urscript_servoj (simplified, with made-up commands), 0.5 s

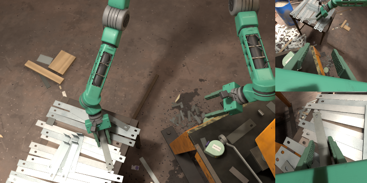R joints 23 0 26 42 54 -47 127, 565 -363 454, 66 19 -73, 27 -96 0, 42. L joints 2 -10 79 26 86 -120 127, 507 86 736, -3 -71 -71, -99 9 -5, 70. Torso joints 112. Base. Camera 994 -143 1895, -44 -4 -90, 1 100 -5
right: servoj([0.4043, -0.0028, 0.4578, 0.7376, 0.9496, -0.8154, 2.2189])
right: rq_move(152)
left: servoj([0.0397, -0.1722, 1.3735, 0.4546, 1.5010, -2.0881, 2.2143])
left: rq_move(83)
set_torso([0.112])
set_base([0.000, 0.000, 0.0000])

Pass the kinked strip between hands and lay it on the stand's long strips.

right: servoj([0.4356, -0.2217, 0.6454, 0.9315, 0.9068, -0.9871, 2.3853])
right: rq_move(69)
left: servoj([0.0393, -0.1732, 1.3741, 0.4550, 1.5010, -2.0880, 2.2145])
set_base([0.000, 0.000, -0.0002])
